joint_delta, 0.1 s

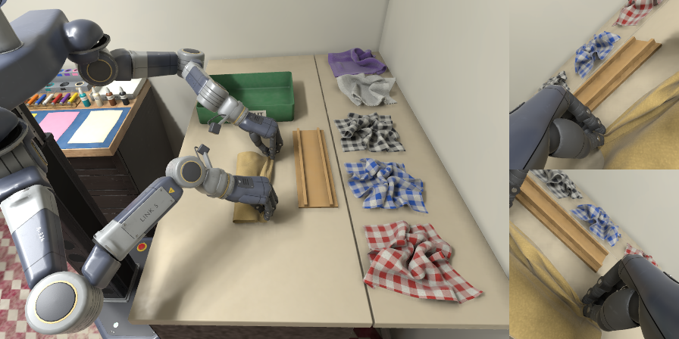R joints 49 68 -86 105 34 -62 48, 565 -136 22, 23 5 -97, 95 20 24, 0, tips 14 38 125, 21 50 126, 4 50 125, -13 47 122, -28 48 109. L joints 33 72 -87 97 31 -65 58, 582 62 23, 23 -5 -97, -95 21 -24, 0, tips 13 -41 125, 21 -51 126, 2 -50 125, -13 -47 122, -28 -49 109. Torso joints 563. Base. Camera 602 -637 641, -7 71 -70, 100 4 -7

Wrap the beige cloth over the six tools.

R508490494505481511504500t506540478i497477488m501490494r500500500l500500500 L504492496505482507507500t507460477i496524488m503510494r500499500l500500500 B500500500
